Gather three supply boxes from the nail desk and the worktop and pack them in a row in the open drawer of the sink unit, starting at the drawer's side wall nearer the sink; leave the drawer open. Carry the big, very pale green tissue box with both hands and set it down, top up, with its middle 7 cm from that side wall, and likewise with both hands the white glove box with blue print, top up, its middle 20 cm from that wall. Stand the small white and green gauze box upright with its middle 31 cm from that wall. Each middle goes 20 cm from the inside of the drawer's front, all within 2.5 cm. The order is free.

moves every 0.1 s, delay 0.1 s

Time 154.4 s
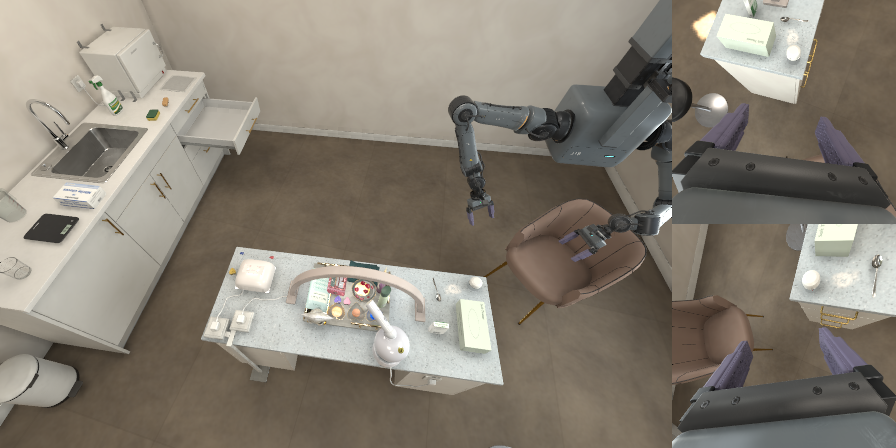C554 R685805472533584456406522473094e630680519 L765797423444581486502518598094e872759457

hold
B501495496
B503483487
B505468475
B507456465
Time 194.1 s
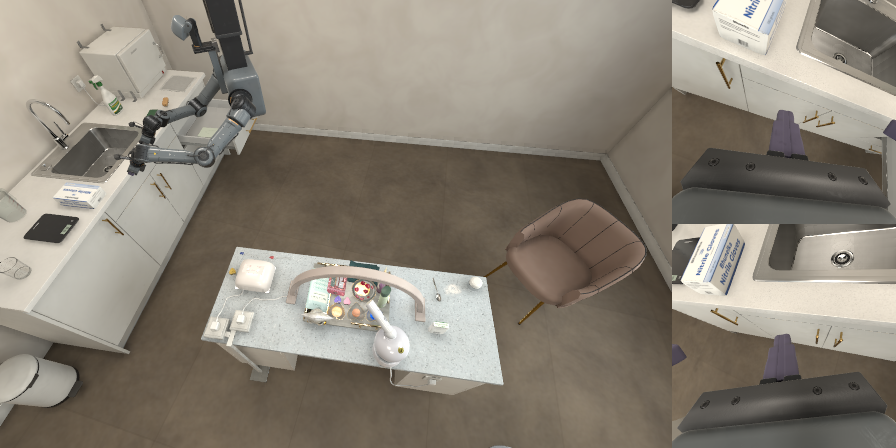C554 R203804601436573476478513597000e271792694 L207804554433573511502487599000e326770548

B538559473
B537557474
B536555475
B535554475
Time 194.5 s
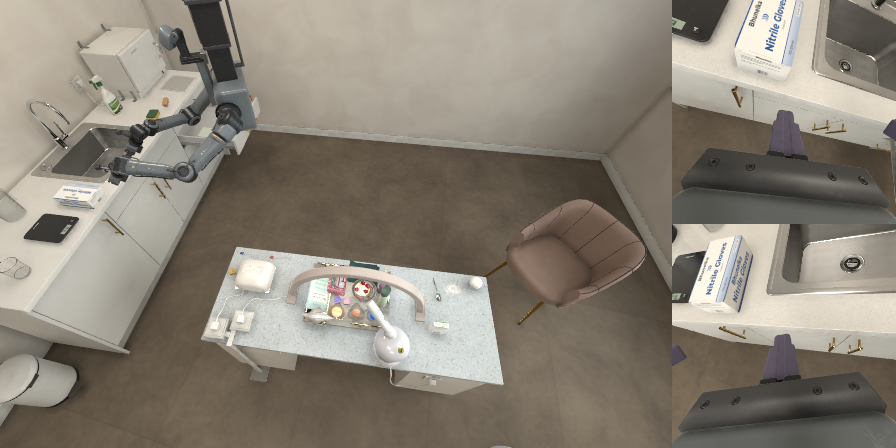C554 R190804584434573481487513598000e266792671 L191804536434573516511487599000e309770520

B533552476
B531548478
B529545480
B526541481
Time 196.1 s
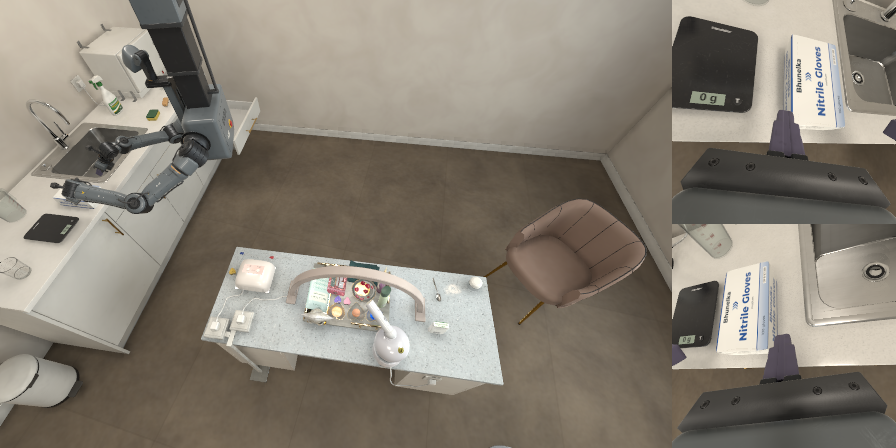C554 R164804556432573492502513599000e253792629 L157804508437573527526487596000e271770473

hold
hold
R497504499500500501500 L497504501500500501500
R492508497500500502500 L493508501500500502500
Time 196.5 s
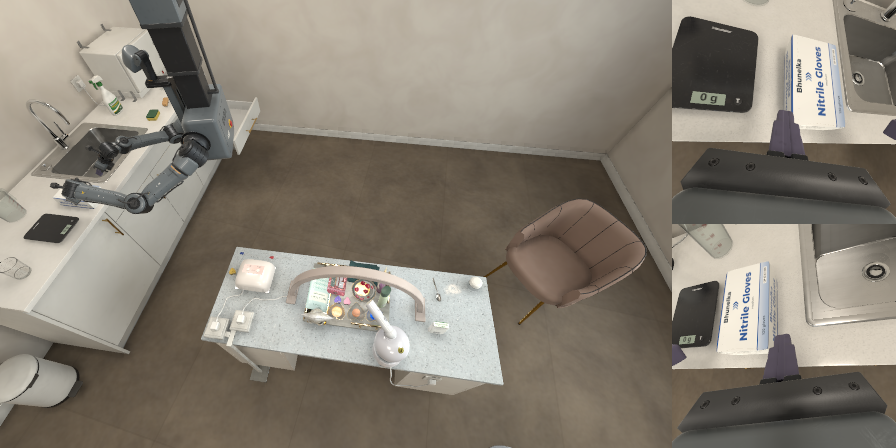C554 R164804555432573492502513599000e253792629 L157804508437573527526487596000e271770473

R486513496501500503500 L488514501501500503500
R483517494501500504500 L484518502501500504500
R486516495500500503500 L486515502500499504500
R491510496500500502500 L491510501500499503500
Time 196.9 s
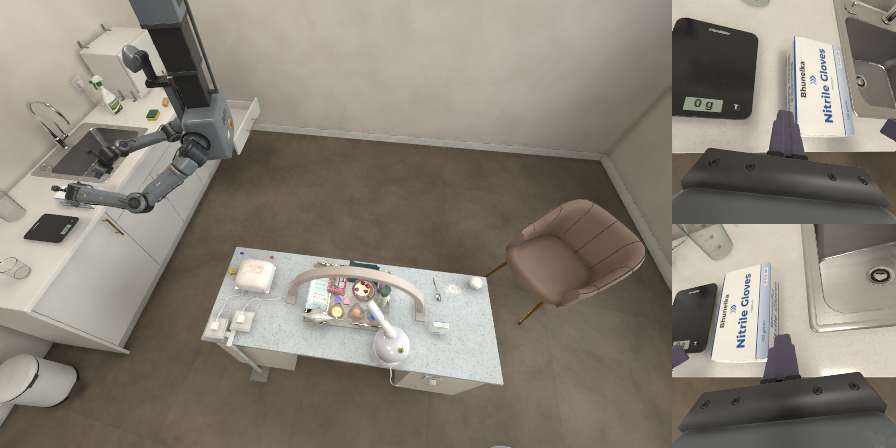C554 R159810553429570493502512599000e251789628 L152810509434570528527488596000e270772476

R496505497 L496506500
R499501499500500501500
hold
hold
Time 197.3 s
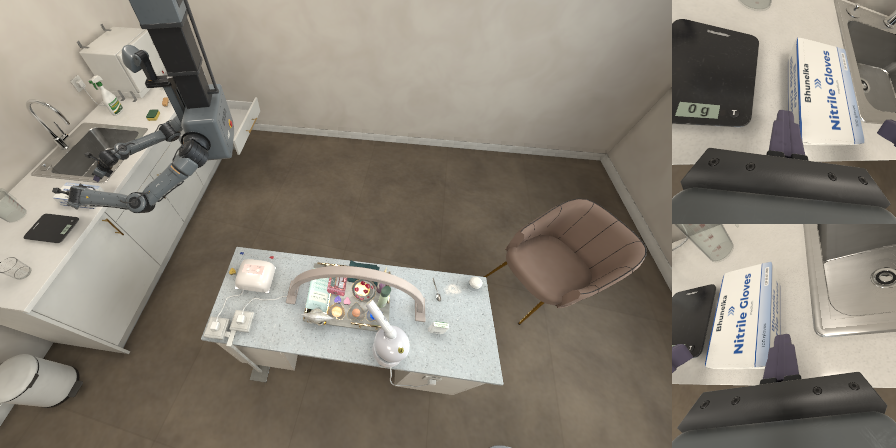C554 R156812552427569493502512599000e250787628 L150813509432568527526488596000e270773477

R499504499 L499503501
R497509499 L498508502
R496514498 L497514504
R495517497 L496518505
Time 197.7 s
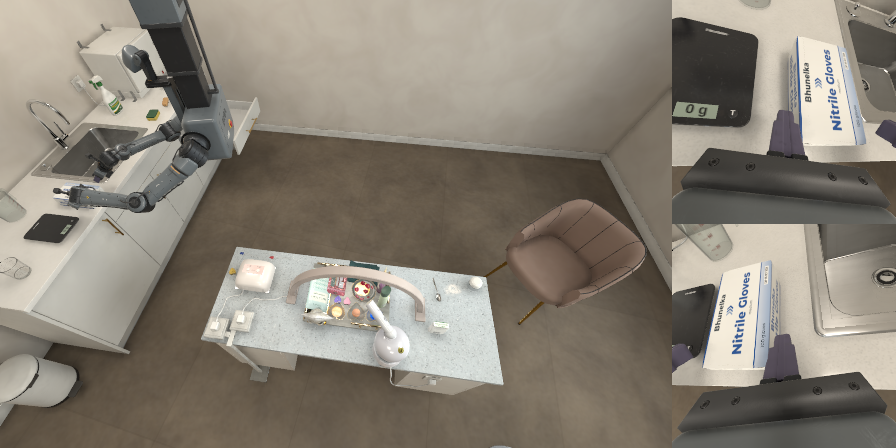C554 R155814552427568493502512599000e250787628 L149814509432568527526488596000e270773478

R496516496 L497516506
R497512494 L498512507
R498506492 L500506508
R499502491 L501502508
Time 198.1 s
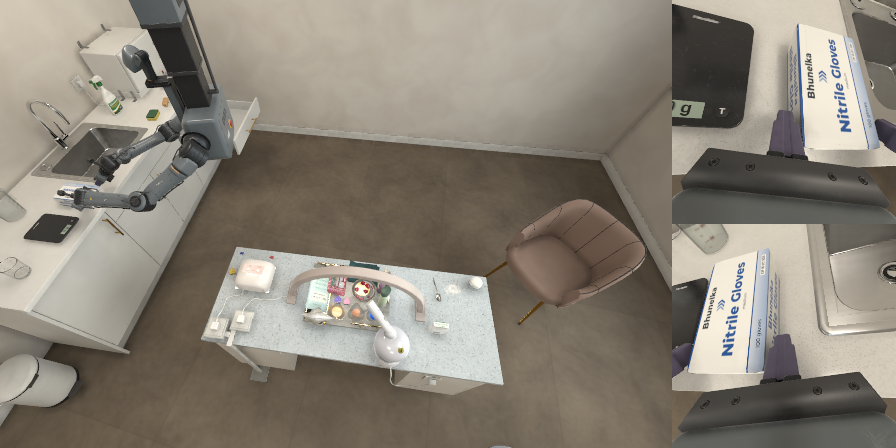C554 R154821550427568493502512599000e250786625 L148821512432568527526488596000e269775481

R499500493 L501500507
R499499495 L501500505
hold
L501500505
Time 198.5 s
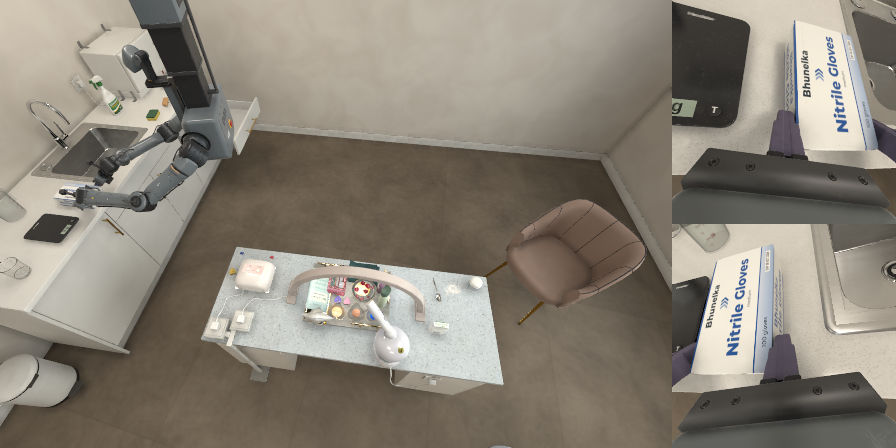C554 R153822548427569494502511599000e249785622 L148821514432568526525489596000e269776481

hold
hold
R505499495 L506500504
R512499494 L513500503
R522499492 L522500502
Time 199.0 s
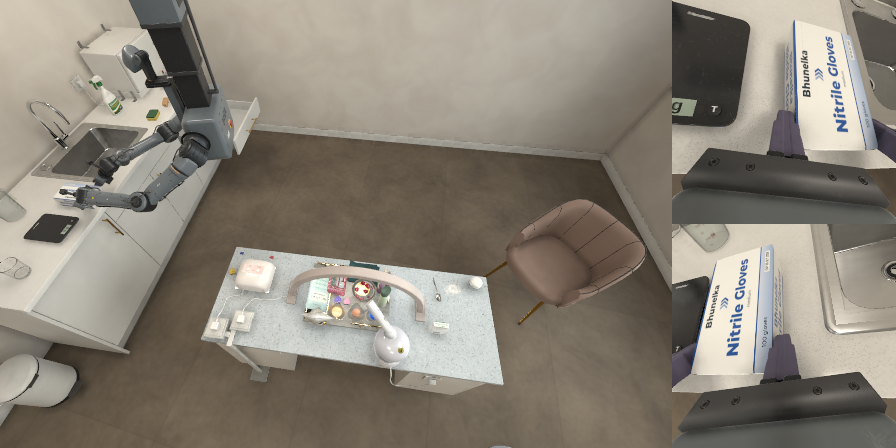C554 R154822548427569494503511599000e250785622 L149821514432568526525489596000e270777480

R527499491 L528500501
R526499493 L527500500
R521499496 L520500499
R509499502 L507500498
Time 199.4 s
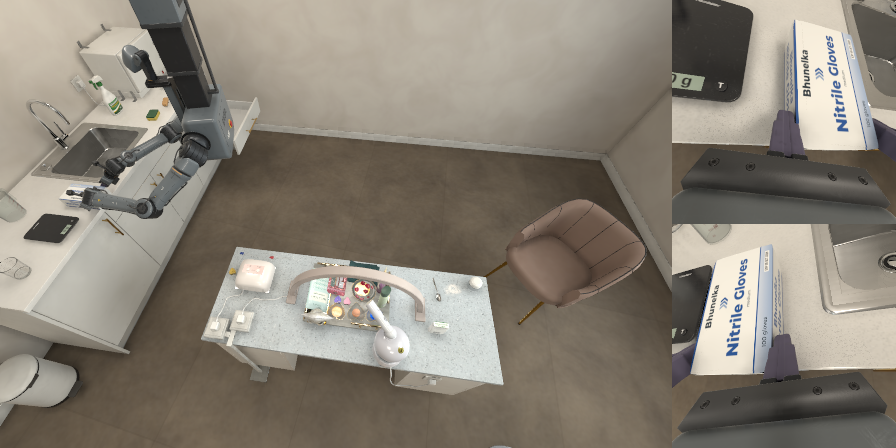C554 R165822546428569494502511599000e252790627 L160822512432569526525489596000e280781471

R496499507499499499500 L494500495501501498500
R480500510499500497500 L479499497500500497500
R469500507499500496500e498492486 L469499501500500496500
R466499505499499496500 L467499504499500495500
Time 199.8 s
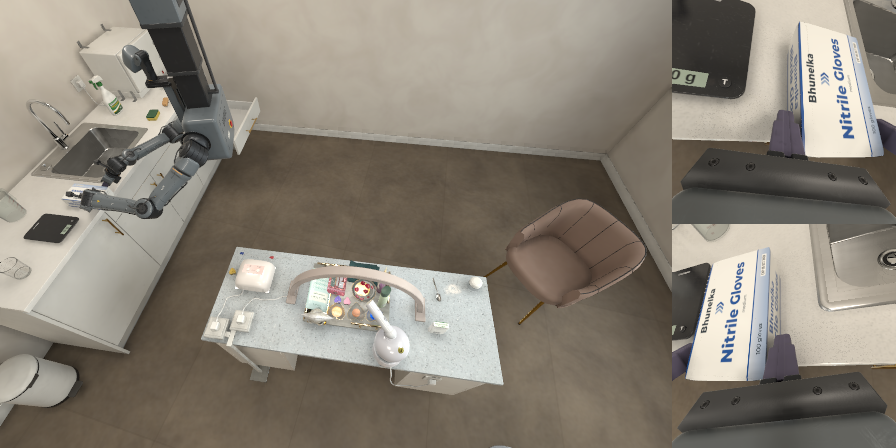C554 R163822549429570493502512599000e252790628 L157822511434570527525488596000e276778474

R470499503500499496500 L470499505499500496500
R480500499500500497500 L481500508
R490500494 L492500509499500498500
R498501493 L500501506
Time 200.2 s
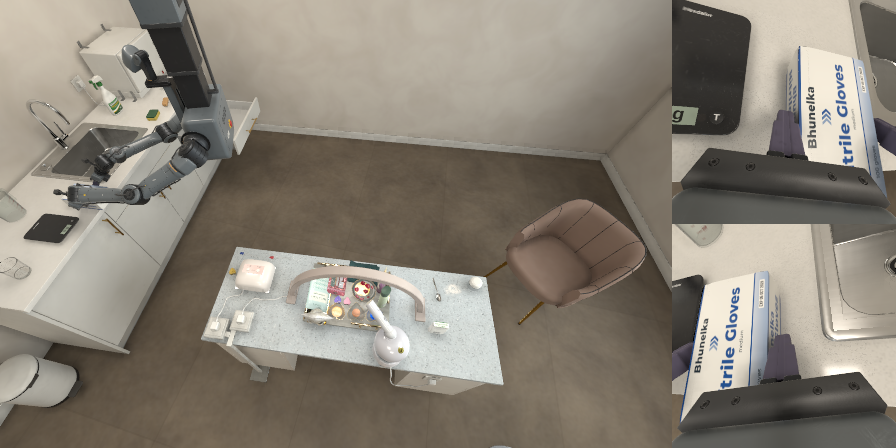C554 R149821550433574492502513599000e249783619 L144821514438573527525487596000e263769487

R499500494 L501500506500499500500
hold
R500500495499499500500
hold
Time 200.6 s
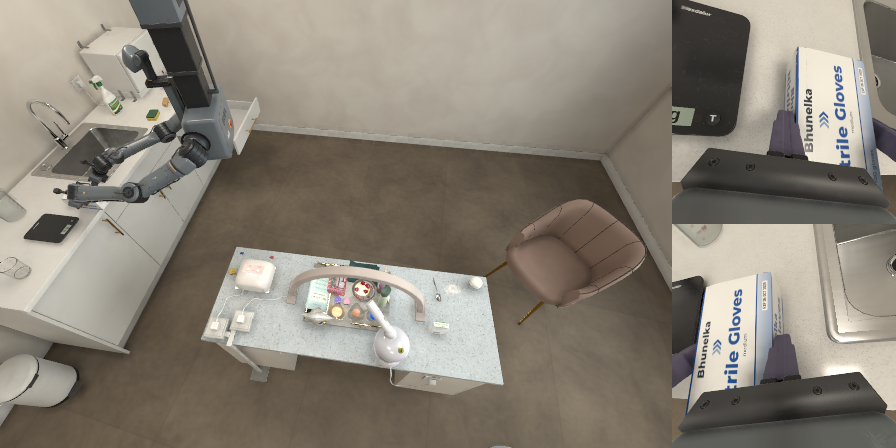C554 R149822548433574493503512599000e249781617 L144821514438575525523488596000e262768488

hold
R501496496 L500497506
R501491495 L501492505
R502483493499497500500 L505484503501499500500
R505477491499494500500 L510478500501496500500e510508487
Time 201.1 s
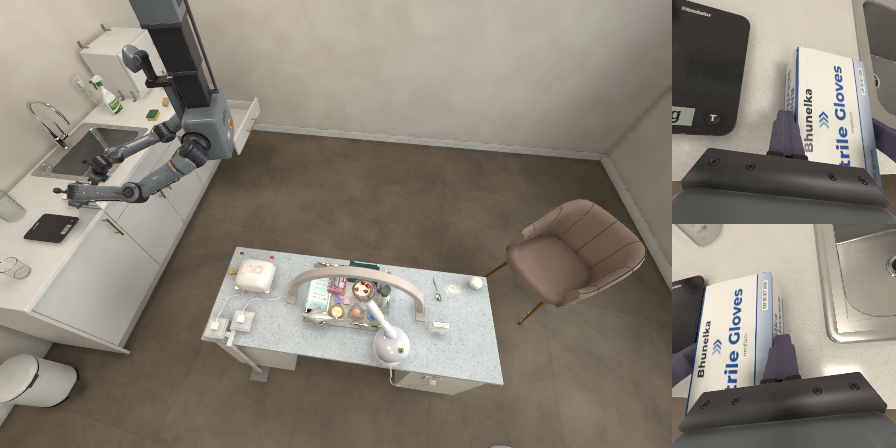C554 R149820548434575492502512599000e248780617 L145819514438575524523488597000e262768487

R507480488499490501500 L517482498501492501500e516515482
R509487487499486501500 L523488497501488501500
R509492485499484500500 L525493496501486501500
R508494485499483500500 L524495496501486501500
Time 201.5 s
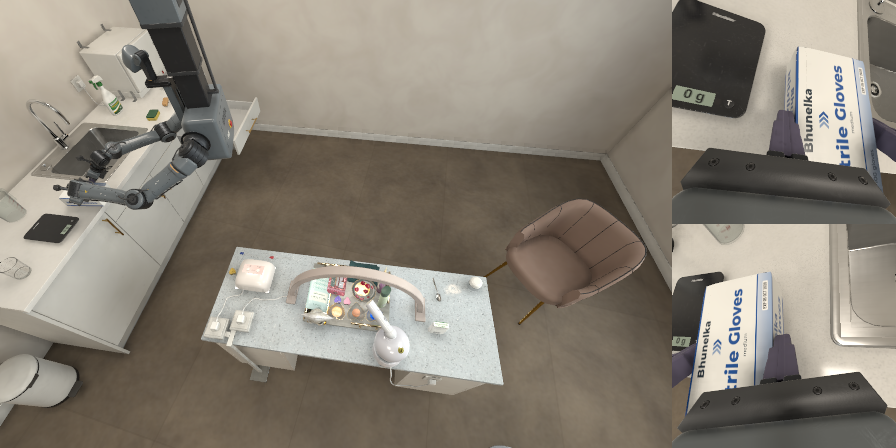C554 R151814546435574484489512599000e249782620 L151813511436575516510488599000e268773480

R508494484499483500500 L524496497502485501500
R509495484499484500500 L524496498502485501500
R509495483499483500500e502501496 L524496498501485500500
R509495482499483500500 L524496498501485500500
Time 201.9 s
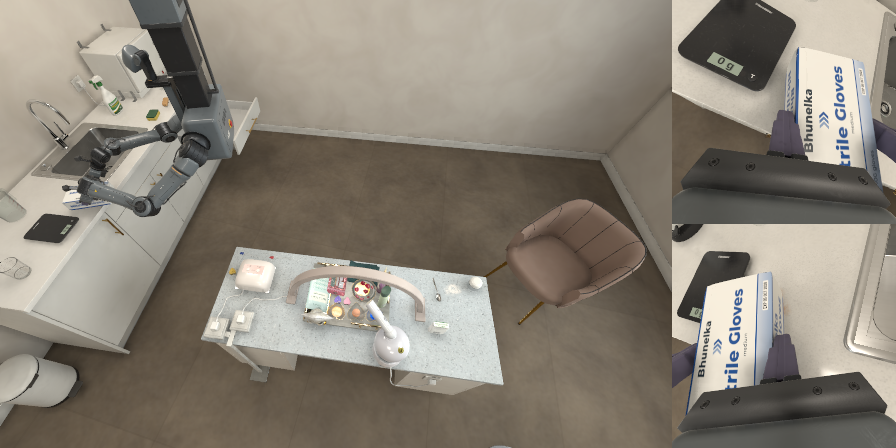C554 R154812541441575469467512594000e249783620 L162812508433575500487488598000e275779475

R510495481498483500500 L523495498501485501500
R510494482498484500500 L521496499501486501500
R509496485499487500500 L516497500501489501500
R506496488499491500500 L510497502501493501500
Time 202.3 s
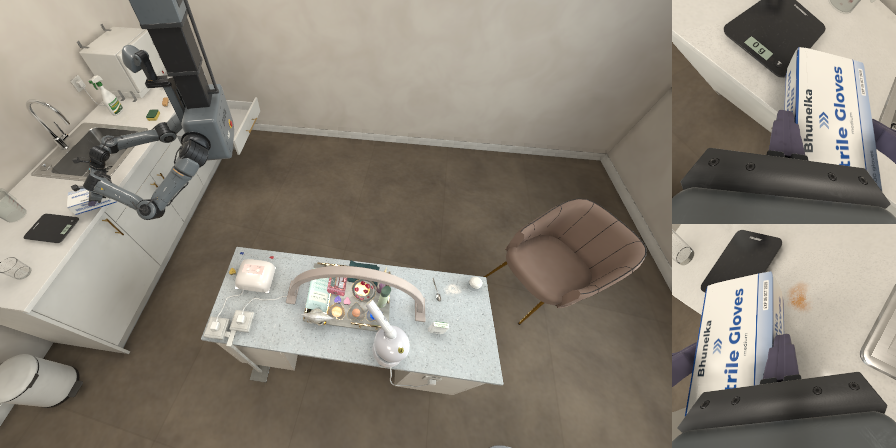C554 R158811536450575456446513583000e248782619 L173811505436575485464488593000e278783475

R505497491499495500500 L504497503501496501500
hold
R503497494499498500500
hold
